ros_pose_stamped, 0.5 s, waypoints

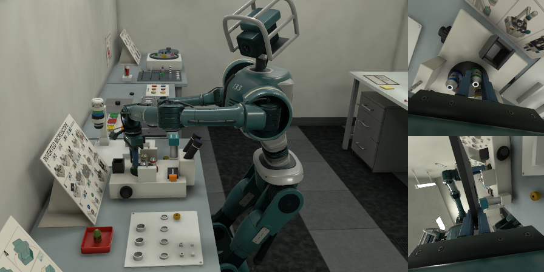R 400 -316 181, 2 100 -1, 1 -1 -100, 10. L 507 -5 117, -1 0 -100, 38 -93 0, 23. Base. Camera 366 1456 847, -8 -92 -39, -100 8 3
right_pose: {position: {x: 0.4002, y: -0.3157, z: 0.1814}, orientation: {x: -0.711, y: 0.006, z: -0.010, w: 0.703}}
right_gripper: {position: 0.0099}
left_pose: {position: {x: 0.5067, y: -0.0047, z: 0.1168}, orientation: {x: -0.981, y: -0.192, z: 0.005, w: 0.001}}
left_gripper: {position: 0.0226}
base: {forward: 0.0000, left: 0.0000, turn_left: 0.000}

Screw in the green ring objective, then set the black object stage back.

right_pose: {position: {x: 0.3997, y: -0.3151, z: 0.1843}, orientation: {x: -0.701, y: 0.001, z: -0.016, w: 0.713}}
right_gripper: {position: 0.0002}
left_pose: {position: {x: 0.5058, y: -0.0040, z: 0.1167}, orientation: {x: -0.945, y: 0.327, z: 0.004, w: -0.005}}
left_gripper: {position: 0.0136}
base: {forward: 0.0001, left: 0.0000, turn_left: 0.000}
